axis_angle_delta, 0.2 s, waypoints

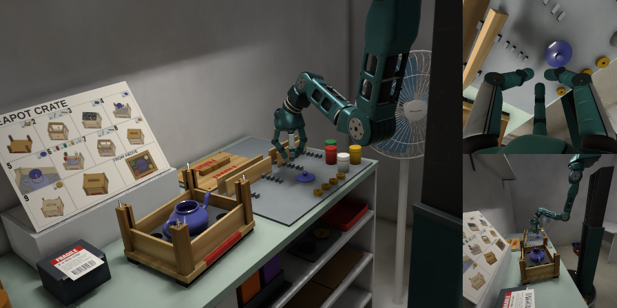R 461 -14 102, 0 1 -100, -90 -44 0, 19, tips 0 -20 151, 15 9 150, -14 8 150. Base. Camera -505 752 619, 81 -46 -37, -53 -84 -11

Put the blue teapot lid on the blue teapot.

position: -1.4 -3.6 -2.3; rotation: -0.09 0.03 -1.00 5.5; gripper: 2.7; thumb: 0.0 -0.2 0.1; index: 0.4 0.2 0.2; middle: -0.5 0.3 0.2
base: 0.0 0.0 0.0
